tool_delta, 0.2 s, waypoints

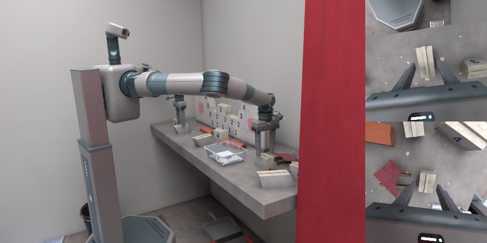R 370 514 1295, 0 100 0, -93 0 -36, 67. L -45 518 1962, 0 100 0, -40 0 91, 68. Base. Camera 592, -2 25 97, 100 6 0

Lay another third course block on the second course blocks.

R501500535 L500499532500500500500 B500500500
